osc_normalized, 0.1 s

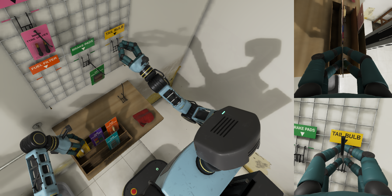R 607 -104 1207, 93 17 34, 11 -98 18, 0, tips 19 -5 130, 19 8 130, -19 9 131, -19 -8 131. L 461 251 897, -25 -58 -78, -95 0 31, 0, tips 19 5 130, 19 -7 130, -19 -7 130, -19 5 130. Base. Camera 148 285 1818, 29 -42 -86, -66 -73 14

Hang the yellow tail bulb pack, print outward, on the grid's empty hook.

[0.000, -0.001, -0.019, 0.000, -0.078, 0.000, 1.00, 0.000, 0.000, 0.000, 0.000, 0.000, 0.000, 0.000, 0.000, 0.000, 0.000, 0.000, 0.000, 0.000, 0.000, 0.000, 0.000, 0.000, 0.000, 1.00, 0.000, 0.000, 0.000, 0.000, 0.000, 0.000, 0.000, 0.000, 0.000, 0.000, 0.000, 0.000, 0.000, 0.000, 0.000]
